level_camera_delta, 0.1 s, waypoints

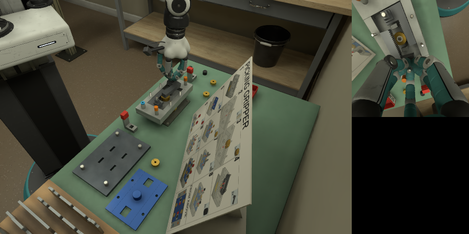R -23 522 688, -10 99 -5, 34 8 94, 6, tips 0 -11 146, 10 -3 145, 7 8 145, -7 9 146, -12 -4 147. Base. Camera 636, -1 73 68, 100 2 0

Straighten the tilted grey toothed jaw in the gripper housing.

R502495497506500496517t500525482i471506477m478478475r519471471l534511470 B500500500
